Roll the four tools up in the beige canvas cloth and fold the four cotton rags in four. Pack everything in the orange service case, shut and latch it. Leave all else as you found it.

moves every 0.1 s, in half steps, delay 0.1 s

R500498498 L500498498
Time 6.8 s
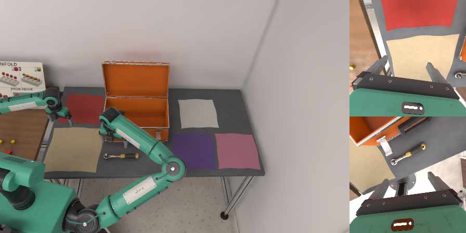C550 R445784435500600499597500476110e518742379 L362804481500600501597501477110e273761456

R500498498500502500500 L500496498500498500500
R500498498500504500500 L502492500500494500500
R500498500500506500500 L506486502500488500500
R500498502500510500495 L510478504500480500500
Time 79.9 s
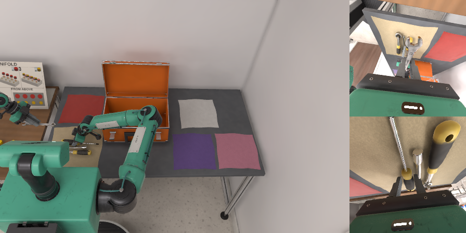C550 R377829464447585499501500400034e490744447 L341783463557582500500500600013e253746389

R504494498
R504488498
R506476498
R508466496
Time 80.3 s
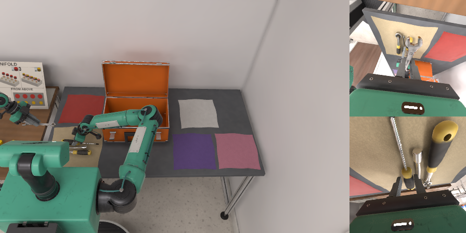C550 R378828464447585499501500400034e490743447 L341783463557582500500500600013e253746389

R512458496
R516452494502498498500
R524448487502496494500e512458492
R534448479502492488500
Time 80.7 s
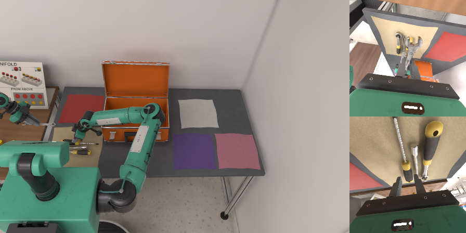C550 R380818464448586500502501400034e494738446 L341783463557582500500500600013e253746389

R547446471506488482500
R555446461509484478500
R557454457507482476500
R555462459507480474503
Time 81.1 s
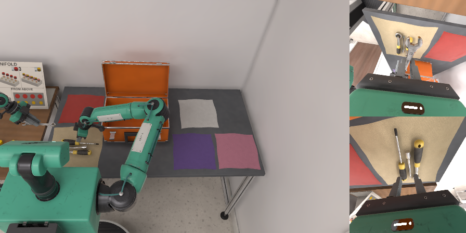C550 R391807457461592499512505401034e498725443 L341783463557582500500500600013e253746389

R547474459507478476500
R543486459507476478504
R539494459505474478500
R535498459505472478500e488476496
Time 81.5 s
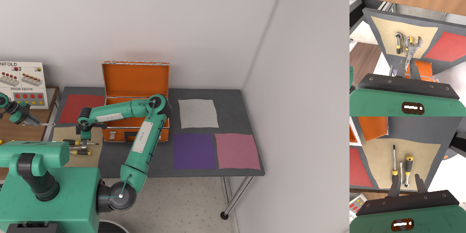C550 R401802448478597499530506405040e500716439 L341783463557582500500500600013e253746389

R533500461504472480500e486476496
R533500461504474482504
R531500465502476482500
R529500471502480484500
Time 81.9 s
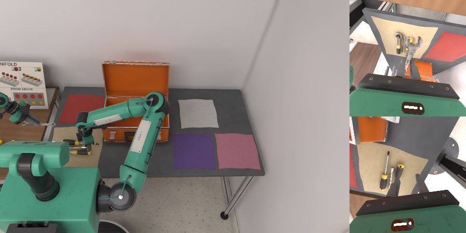C550 R408802440492600499550503413044e498711438 L341783463557582500500500600013e253746389

R521500478502486490500
R512498486502492494500
R506498492500496496500
hold
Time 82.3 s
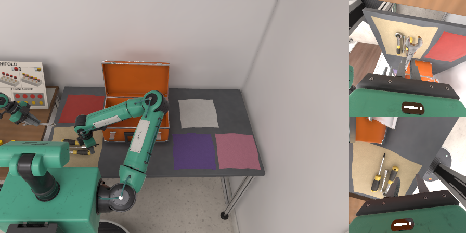C550 R411802436500600500558500418044e496708437 L341783463557582500500500600013e253746389

hold
hold
L510504496
L520512494
L536524491
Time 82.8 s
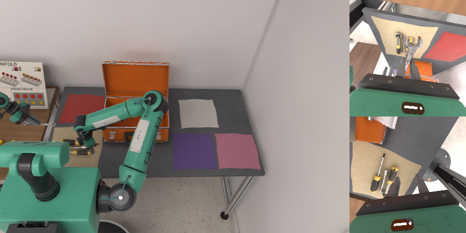C550 R411802436500600500558500419044e496708438 L342784463557582500500500600013e253746390

L550534489
L558540489
L560542489
L560544487
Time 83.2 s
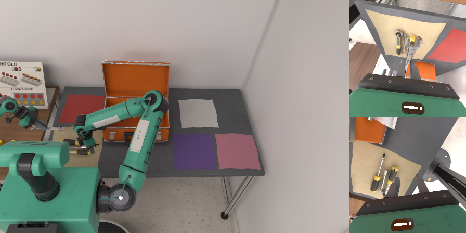C550 R411802436500600500558500419044e496708438 L352791462557582500500500600013e255749394

L560542487
L562544485e527510541
L560544487
L556542489
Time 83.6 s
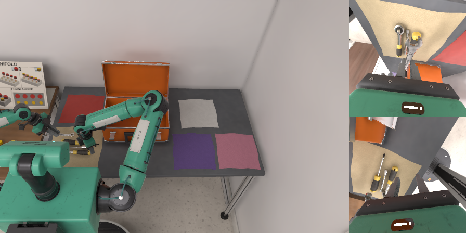C550 R411802436500600500558500419044e496708438 L365802459557582500500500600013e260752402

L552544489
L540544489
L528542491
L518538492
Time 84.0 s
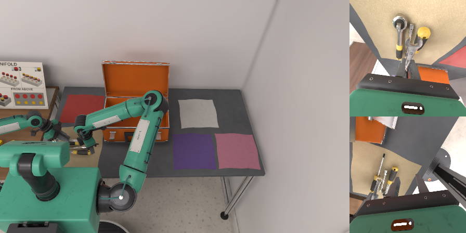C550 R411802436500600500558500419044e496708438 L376812457557582500500500600013e265756409

L512534494
L508528496
L504520498
L502518498
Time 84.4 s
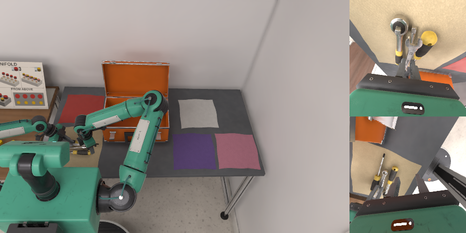C550 R411802436500600500558500419044e496708438 L379820457557582500500500600013e267760411

L500516498
L500512498
L500506498
hold
